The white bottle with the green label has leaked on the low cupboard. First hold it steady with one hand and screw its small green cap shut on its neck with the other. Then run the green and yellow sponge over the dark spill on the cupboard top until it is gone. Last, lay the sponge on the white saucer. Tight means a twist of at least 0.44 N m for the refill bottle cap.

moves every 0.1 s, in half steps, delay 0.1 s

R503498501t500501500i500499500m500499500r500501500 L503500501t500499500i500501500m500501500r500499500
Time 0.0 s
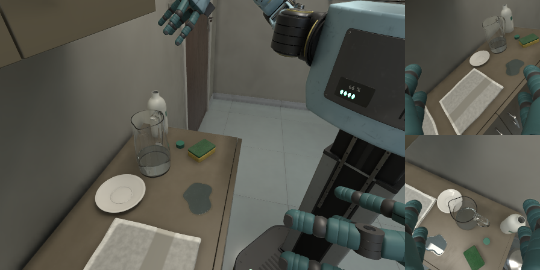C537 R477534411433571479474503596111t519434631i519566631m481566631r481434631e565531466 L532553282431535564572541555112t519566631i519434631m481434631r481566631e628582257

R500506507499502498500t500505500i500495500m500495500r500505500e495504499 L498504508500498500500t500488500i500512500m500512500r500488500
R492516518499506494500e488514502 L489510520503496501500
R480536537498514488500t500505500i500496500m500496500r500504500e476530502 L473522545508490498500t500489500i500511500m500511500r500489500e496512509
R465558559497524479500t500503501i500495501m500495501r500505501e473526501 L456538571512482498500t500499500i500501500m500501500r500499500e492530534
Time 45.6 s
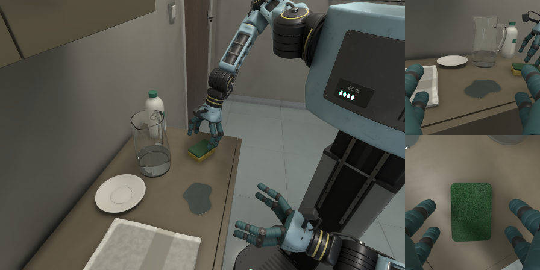C537 R500627414474595483427493568083t519450631i519550631m481549631r481450631e554525466 L531617331416500554554499584110t519563631i519437631m481437631r481563631e630583257

hold
hold
hold
R500498500
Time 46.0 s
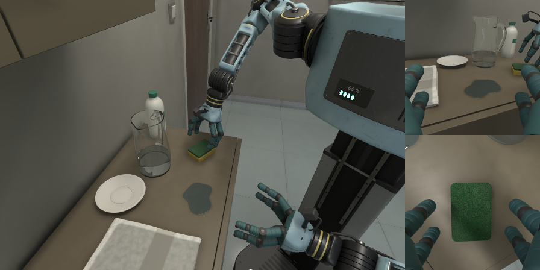C537 R500627414474595483428493569083t519450631i519550631m481549631r481450631e554525466 L531617331416499554554499584110t519563631i519437631m481437631r481563631e630583257

hold
hold
R500500500
hold
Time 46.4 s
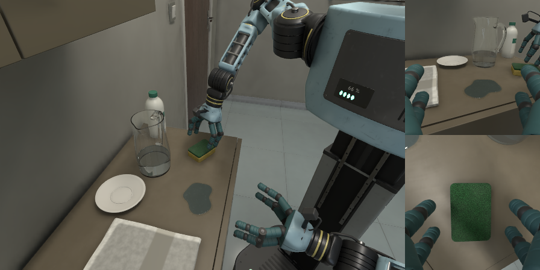C537 R500627414474595483428493569083t519450631i519550631m481549631r481450631e554525466 L531617331416499554554499584110t519563631i519437631m481437631r481563631e630583257

hold
hold
R501512497t500504500i500495500m500495500r500505500
R499528498
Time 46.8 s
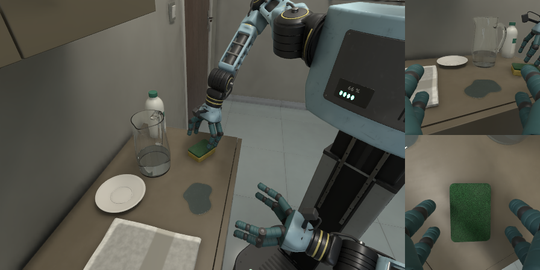C537 R500627415474595483428493569083t519451631i519550631m481549631r481451631e554525466 L531617331416499554554499584110t519563631i519437631m481437631r481563631e630583257

R498552497500502500500r500505500
R499566498t500504500i500496500m500497500r500504500
R499562498t500506500i500490500m500490500r500510500
R502546499t500502500i500498500m500499500r500501500
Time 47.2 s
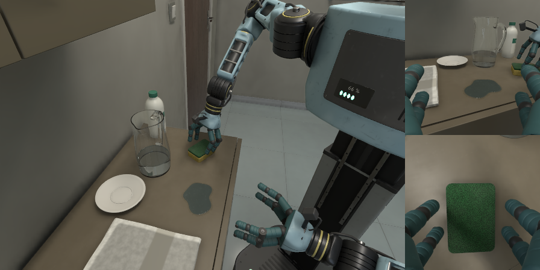C537 R500635414474595483428493569072t519456631i519544631m481544631r481456631e550529467 L531617331416500554554499584110t519563631i519437631m481437631r481563631e630583257

R502526499t500507499i500488499m500488499r500512499
Rt500499500i500503500m500503500r500497500
hold
Rt500496500i500506500m500506500r500494500
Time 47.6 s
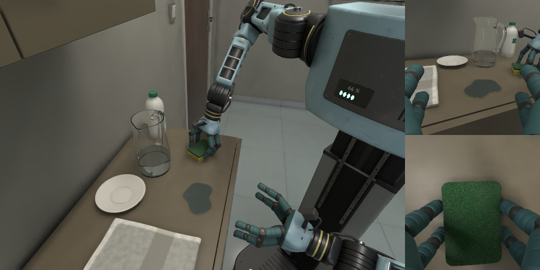C537 R500640414474595483428493569063t519459631i519539631m481540631r481461631e546533466 L531617331416499554554499584110t519563631i519437631m481437631r481563631e630583257

Rt500498500
R502498499m500501500r500499500
Rt500512500i500488500m500488500r500512500
R502498499500502500500t500512500m500488500
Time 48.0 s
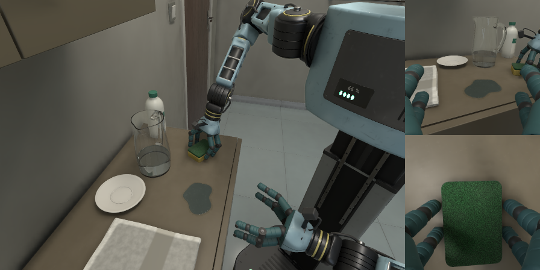C537 R499640414474595483428493569070t519457631i519543631m481543631r481457631e546533466 L531617331416499554554499584110t519563631i519437631m481437631r481563631e630583257

R502498499t500512500i500488500m500488500r500512500
Rt500502500i500497500m500496500r500504500
Rt500505499i500491499m500490499r500509499
Rt500509498i500485497m500485497r500515497
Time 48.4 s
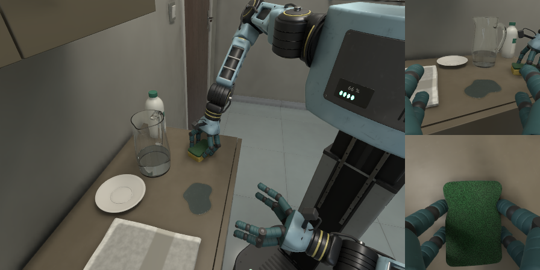C537 R500640414474595483429493570053t519466632i519535631m481536632r481465631e546533466 L531617331416499554554499584110t519563631i519437631m481437631r481563631e630583257

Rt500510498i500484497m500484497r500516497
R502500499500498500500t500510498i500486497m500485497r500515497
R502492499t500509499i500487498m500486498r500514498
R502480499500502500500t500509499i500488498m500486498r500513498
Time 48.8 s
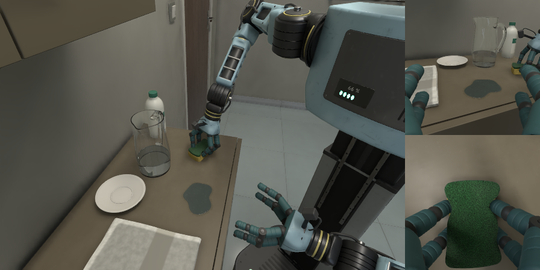C537 R499640414474595483428493570039t519472630i519527630m481529630r481472630e546533466 L531617331416499554554499584110t519563631i519437631m481437631r481563631e630583257

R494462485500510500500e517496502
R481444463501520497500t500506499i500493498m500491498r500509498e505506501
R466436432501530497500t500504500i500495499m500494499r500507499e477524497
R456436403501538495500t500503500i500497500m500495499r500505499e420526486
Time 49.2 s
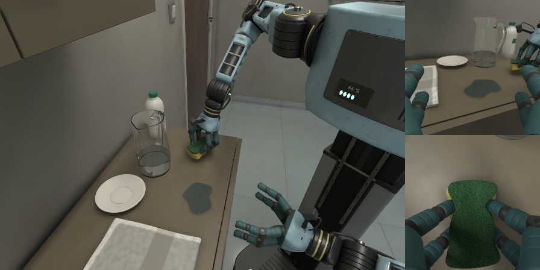C537 R498634411474595485433493574033t519475630i519524630m481526631r481474631e548532466 L531617331416499554554499584110t519563631i519437631m481437631r481563631e630583257

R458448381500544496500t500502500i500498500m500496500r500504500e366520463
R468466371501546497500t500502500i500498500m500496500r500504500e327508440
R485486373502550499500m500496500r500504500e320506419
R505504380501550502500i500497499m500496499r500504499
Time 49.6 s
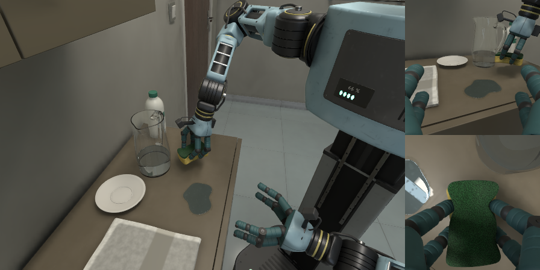C537 R491626394474596492452494587038t519473631i519528631m481529632r481471632e531536462 L531617331416500554554499584110t519563631i519437631m481437631r481563631e630583257

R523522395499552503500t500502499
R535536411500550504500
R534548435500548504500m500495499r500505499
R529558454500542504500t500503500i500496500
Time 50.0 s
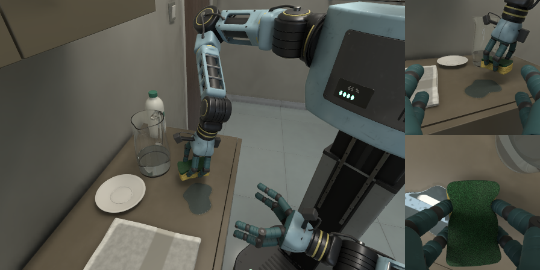C537 R494630377471596500477493597041t519472631i519529631m481531632r481470632e506538446 L531617331416499554554499584110t519563631i519437631m481437631r481563631e630583257

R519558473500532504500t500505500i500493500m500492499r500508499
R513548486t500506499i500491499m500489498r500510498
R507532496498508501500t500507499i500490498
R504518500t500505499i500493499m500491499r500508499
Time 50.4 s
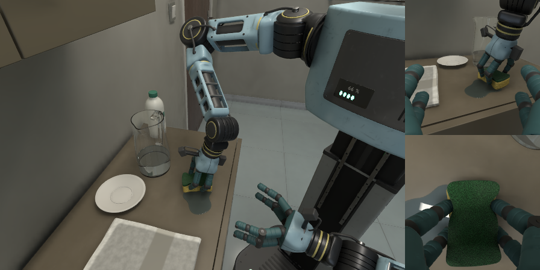C537 R496639373470595506494492600040t519473631i519529632m481530631r481471631e497544432 L531617331416500554554499584110t519563631i519437631m481437631r481563631e630583257

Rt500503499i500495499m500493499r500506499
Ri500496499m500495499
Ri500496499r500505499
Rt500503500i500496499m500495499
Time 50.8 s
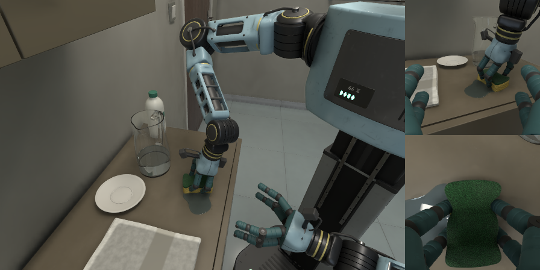C537 R497640373470595505495493600040t519472631i519528631m481530631r481471631e496545431 L531617331416499554554499584110t519563631i519437631m481437631r481563631e630583257

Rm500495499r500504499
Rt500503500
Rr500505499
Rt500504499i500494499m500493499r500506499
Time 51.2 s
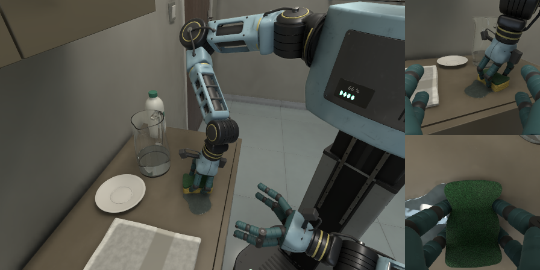C537 R497640373470595505495493600042t519471631i519530631m481531631r481470631e496545431 L531617331416499554554499584110t519563631i519437631m481437631r481563631e630583257

Rt500505499i500493499m500492499r500508499
Ri500492499m500491499
Rt500505499
hold
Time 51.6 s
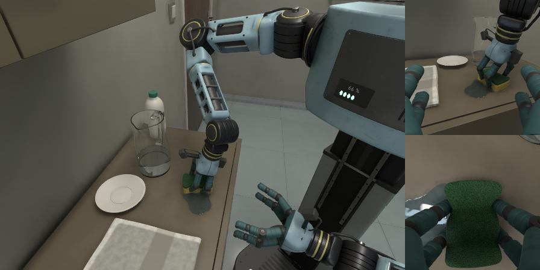C537 R497640373470595505495493600041t519472631i519529631m481530631r481470631e496545431 L531617331416499554554499584110t519563631i519437631m481437631r481563631e630583257

Rt500504499i500494499m500493499r500507499
Ri500495499m500494499r500506499
Rm500495499r500505499
Rt500503500i500496499
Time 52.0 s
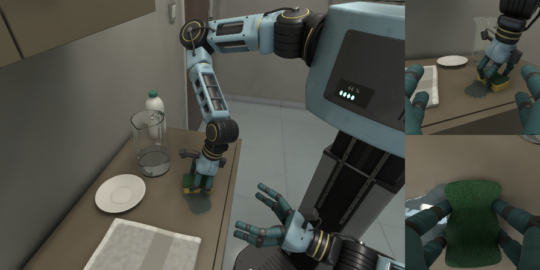C537 R497640373470595505495493600041t519472631i519529631m481530631r481470631e496545431 L531617331416499554554499584110t519563631i519437631m481437631r481563631e630583257

R505500493
R511500480i500494499m500493499r500506499
R518500460t500505499i500492499m500492499r500508499
R521500435m500491499
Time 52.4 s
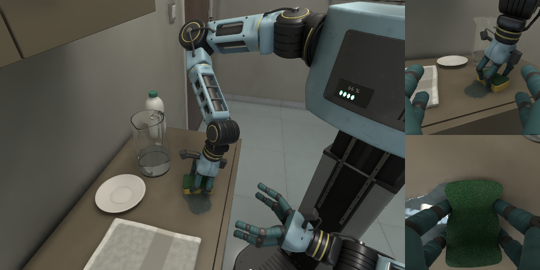C537 R497640371470595505495493600042t519472631i519530631m481531631r481470631e496545430 L531617331416499554554499584110t519563631i519437631m481437631r481563631e630583257

R518500418
R511500411i500493499m500492499
R498500423i500494499m500493499r500505499
R482500448t500503499m500494499
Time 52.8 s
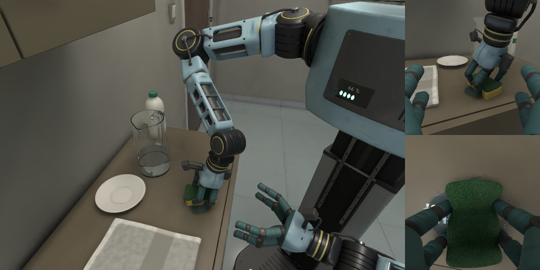C537 R499640359470595505495493600041t519472631i519530631m481531631r481472631e492548419 L531617331416499554554499584110t519563631i519437631m481437631r481563631e630583257

R472500488i500495499r500504499
R468500530t500502500
R474500563t500503500
R484500585t500506500i500491499m500491499r500509499
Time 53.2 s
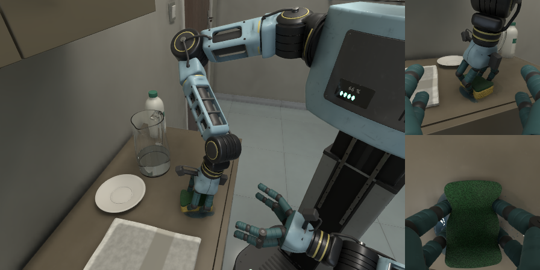C537 R495640357470595505495493600042t519471631i519530631m481531631r481470631e491549415 L531617331416499554554499584110t519563631i519437631m481437631r481563631e630583257

R499500591t500508499i500489498m500488498r500511498
R512500590
R527500563t500505499i500492499m500491499r500509499
R540500518t500504499i500495499m500494499r500507499e502500503
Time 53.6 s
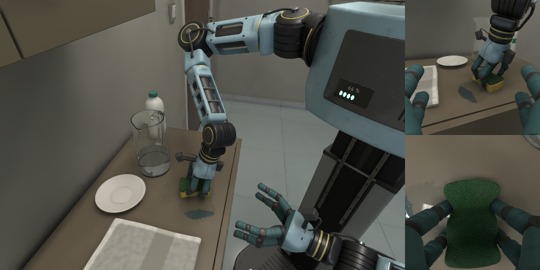C537 R495640371470595505494493600037t519473631i519527631m481528631r481472631e495546428 L531617331416499554554499584110t519563631i519437631m481437631r481563631e630583257

R546500471t500503499i500496499m500495499r500505499
R541500435i500497499m500496499
R530500416t500502499r500504499
R519500408t500502500i500496500
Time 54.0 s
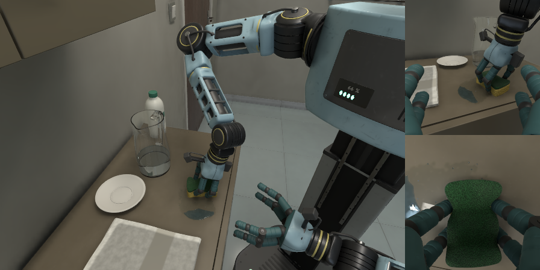C537 R501640367470595505495493600040t519473631i519529631m481530631r481471631e494547426 L531617331416499554554499584110t519563631i519437631m481437631r481563631e630583257

R506500406m500495500
R495500406t500504499i500494499m500493499r500505499
R475500424t500505499i500492499m500492499r500507499
R454500455
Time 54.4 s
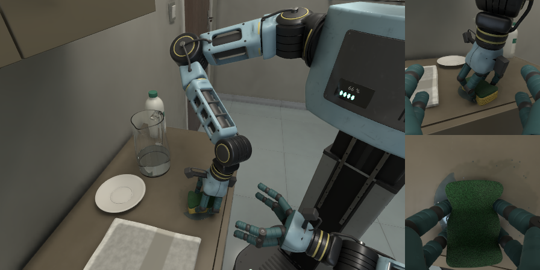C537 R502640353470595506495492600042t519472631i519531631m481531632r481471631e491551412 L531617331416499554554499584110t519563631i519437631m481437631r481563631e630583257

R442498499
R445500541
R458500572i500494499m500493499r500506499
R473500589t500503500r500505499e516474581
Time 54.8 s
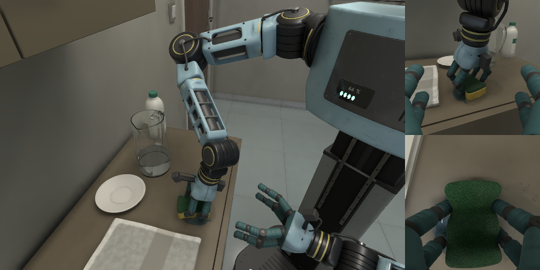C537 R493640352470595505495493600040t519472631i519529631m481531632r481471631e490550411 L531617330416499554554499584110t519563631i519437631m481437631r481563631e630583257

R486500596i500495499m500494499
R494500595
R511500593i500496499m500495499r500505499
R531500586
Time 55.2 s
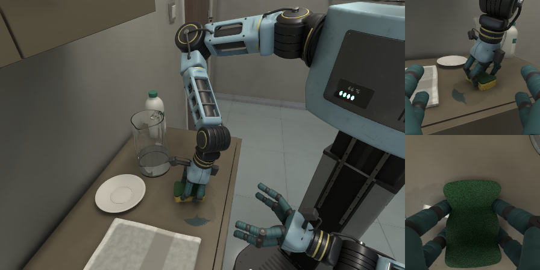C537 R491640366470595505494493600042t519471631i519529631m481531632r481470631e493546424 L531617331416499554554499584110t519563631i519437631m481437631r481563631e630583257

R552500563
R568500526t500505499i500493499m500492499r500507499
R569500484t500506499i500491499m500490499r500509499
R557502447r500510499
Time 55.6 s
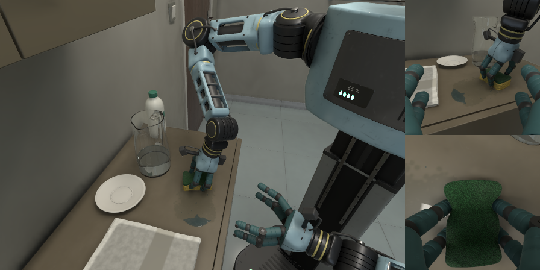C537 R498640375470595505495493600042t519472631i519530631m481531632r481470631e498545434 L531617331416499554554499584110t519563631i519437631m481437631r481563631e630583257

R538500421r500509499
R522500409t500504499i500493499m500492499r500507499e466526400
R512500404i500494499m500493499r500505499
R504500401t500503499i500495499m500494499r500504499
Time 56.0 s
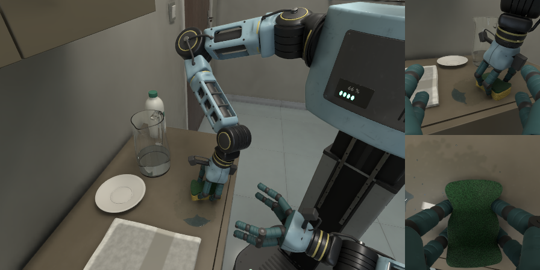C537 R504640364470595505495493600039t519473631i519529631m481530632r481472631e494549423 L531617331416499554554499584110t519563631i519437631m481437631r481563631e630583257

R497500403t500502500m500495499
R493500403i500496500r500503500
R480500412
R460498426
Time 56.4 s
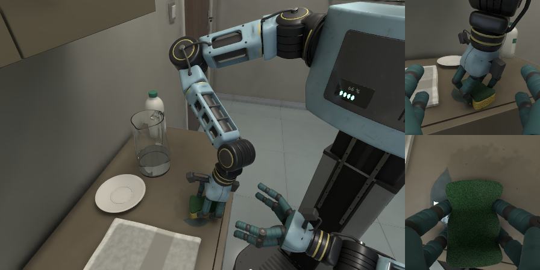C537 R503640349470595506495492600042t519472631i519530631m481531632r481471631e490552408 L531617331416499554554499584110t519563631i519437631m481437631r481563631e630583257

R441500458m500494499
R427500498
R420494529
R418486547
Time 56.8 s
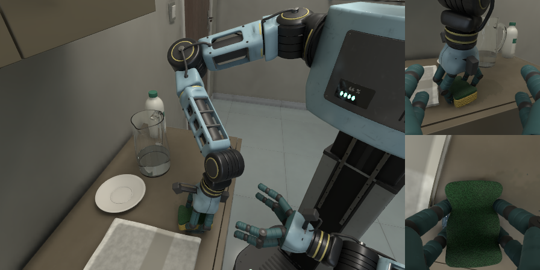C537 R494640342470595505495493600043t519471632i519531632m481531632r481470632e490552402 L531617330416499554554499584110t519563631i519437631m481437631r481563631e630583257

R423468546r500505499
R433448536
R448438525e501462538
R465446515e500464528
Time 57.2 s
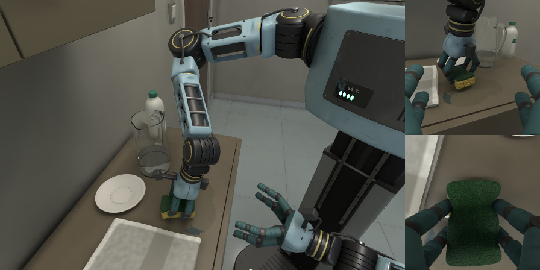C537 R483636348470595505494493600043t519471632i519531632m481532632r481469632e490547412 L531617331416499554554499584110t519563631i519437631m481437631r481563631e630583257

R480462509e499474514
R490480503e500492504
Ri500494499e500498500
R500496500
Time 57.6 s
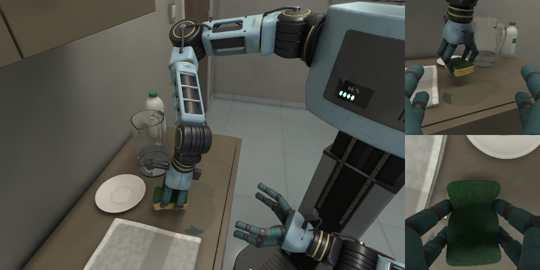C537 R478629350470595505495493600043t519471632i519531632m481532632r481469632e490543416 L531617331416499554554499584110t519563631i519437631m481437631r481563631e630583257

hold
hold
R506500499500494500500
R508502498502488499500
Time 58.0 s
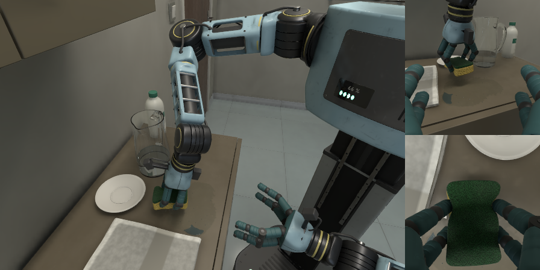C537 R478629350470595505495493600043t519471632i519530632m481532632r481469632e490543416 L531617331416499554554499584110t519563631i519437631m481437631r481563631e630583257

R513504495502476496500
R519506494501464495500
R525508491500454493500
R526508490500450493500
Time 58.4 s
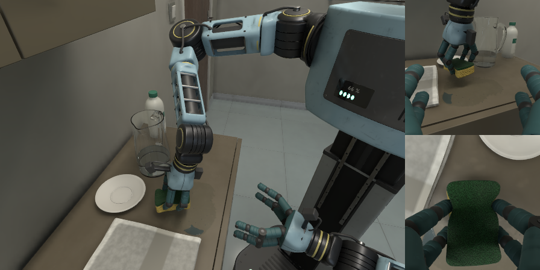C537 R480630349471596502481492598042t519471632i519530632m481532632r481469632e490543416 L531617331416499554554499584110t519563631i519437631m481437631r481563631e630583257

R528508489500448496500
R528508489500448496500
R528510489498446497500
R528510489498446497500
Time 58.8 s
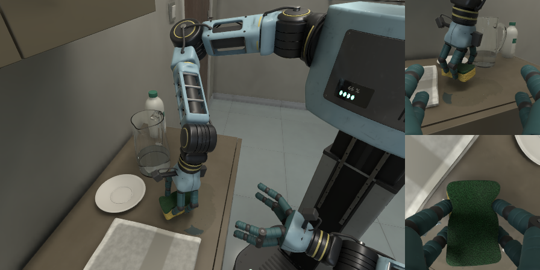C537 R484631347474597495457493590042t519471632i519530632m481532632r481469632e490543417 L531617331416499554554499584110t519563631i519437631m481437631r481563631e630583257

R528510489499446498500
R528508489497446499500
R528508489498448501500e498492501
R528508489497448502500
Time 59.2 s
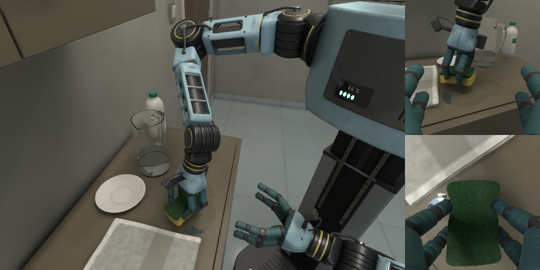C537 R488633345479597487430494571042t519471632i519530632m481532632r481469632e491543418 L531617331416499554554499584110t519563631i519437631m481437631r481563631e630583257

R528508489497448502500
R526510490495446503500
R526510490495448503500
R526510490496450505500
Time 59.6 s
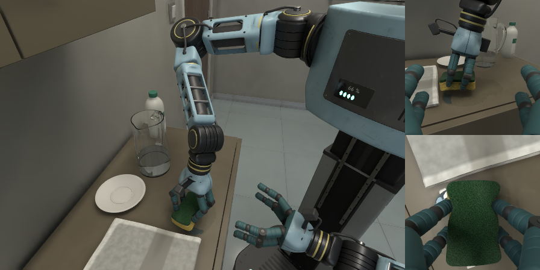C537 R492635343482596480414494551042t519471632i519530632m481532632r481469632e491542419 L531617331416499554554499584110t519563631i519437631m481437631r481563631e630583257

R524512489496458505500
R522518490496466505500
R518522492497478502500
R517526493
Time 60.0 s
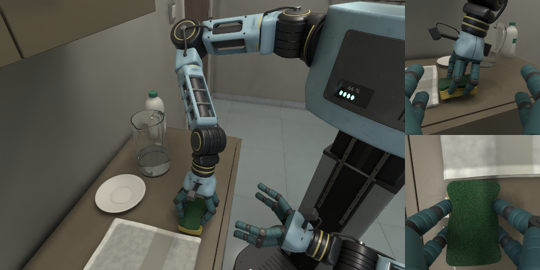C537 R496637341485595473404493527042t519471632i519530632m481532632r481469632e491543419 L531617331416499554554499584110t519563631i519437631m481437631r481563631e630583257

R518520495
R517512497
R501504502
R482502508m500493499r500506499
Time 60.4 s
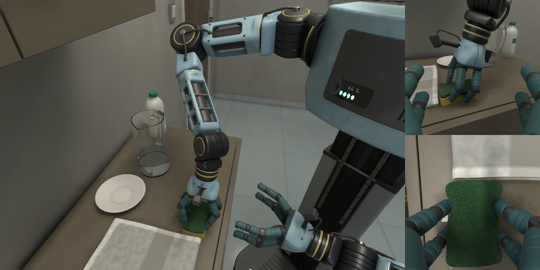C537 R498640340486595472403493523043t519471632i519530632m481532632r481469632e491545417 L531617331416499554554499584110t519563631i519437631m481437631r481563631e630583257

R463500512t500504499
R454500517i500493499m500492499r500507499
R447500524
R444498532501502502500t500505499i500492499m500492499r500508499
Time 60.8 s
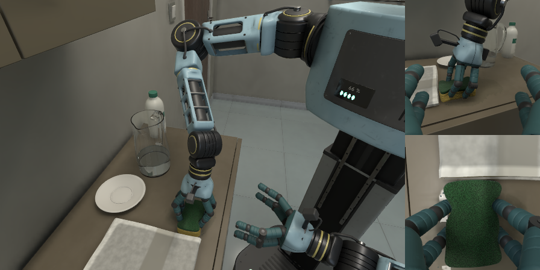C537 R493640342487595472403493523042t519471631i519530632m481531631r481469632e491544418 L531617331416499554554499584110t519563631i519437631m481437631r481563631e630583257

R441494538501504502500m500491498
R436486541501510502500m500492499
R436470534500522500500i500494499m500493499
R438454524500534500500t500504500i500495499r500506499
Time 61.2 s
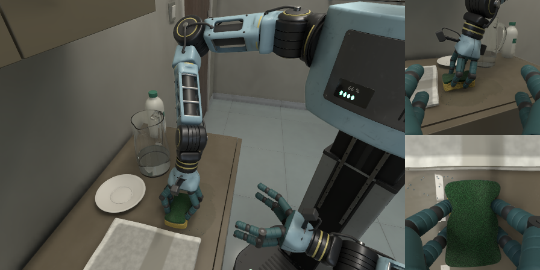C537 R483639348486595473404493526041t519472631i519529632m481530631r481470632e492542423 L531617331416499554554499584110t519563631i519437631m481437631r481563631e630583257

R444448516500540500500m500495499
R453450511500538500500i500496499r500505499
R466460505500530500500t500503499
R478472506501522502500
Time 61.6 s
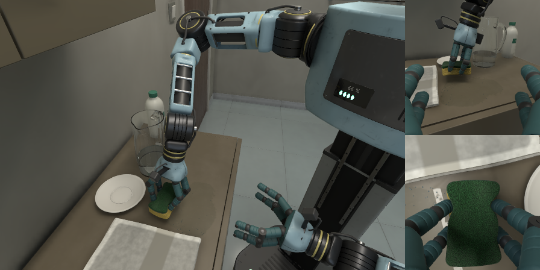C537 R474632351481595476411493545041t519472632i519529632m481531631r481470632e494539428 L531617331416499554554499584110t519563631i519437631m481437631r481563631e630583257

R488484502r500505499
hold
Rt500505499i500493499m500492499r500508499
Rt500506499i500491498m500490498r500510498
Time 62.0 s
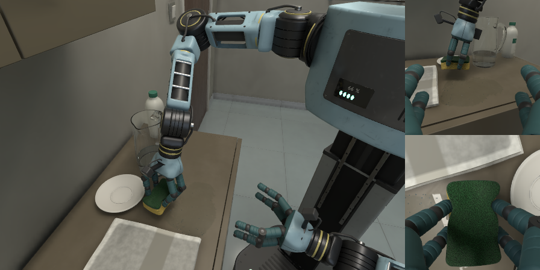C537 R472629351479595478414493551042t519471631i519530632m481531631r481469632e494538428 L531617331416499554554499584110t519563631i519437631m481437631r481563631e630583257

hold
hold
Rt500504499i500494499m500493499r500507499
Ri500495499r500506499
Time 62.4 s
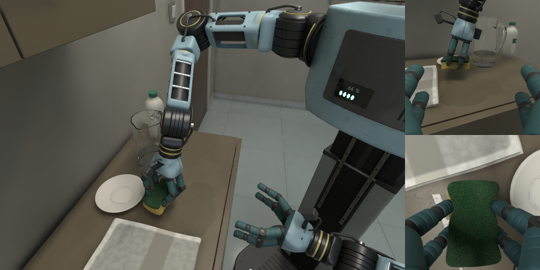C537 R472629351478595478414492551039t519473631i519528631m481530631r481471631e494538428 L531617331416499554554499584110t519563631i519437631m481437631r481563631e630583257

R504498500t500503500i500496500m500495500r500505500
Rt500502500
Ri500496500
Ri500496499m500494499r500505499
